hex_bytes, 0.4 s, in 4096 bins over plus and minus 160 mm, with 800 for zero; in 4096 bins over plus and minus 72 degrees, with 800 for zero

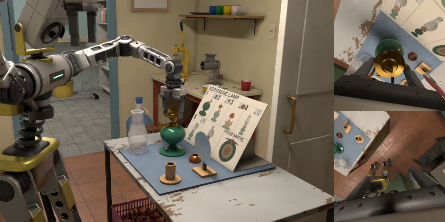R -221 72 946, 0 100 0, -15 0 -99, 110. L 31 430 1464, 0 100 -1, 75 -1 -66, 79. Base. Camera 618, 0 27 96, 100 -1 0

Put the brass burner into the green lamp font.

8008008008008008000008068018C980980280B61C800800800
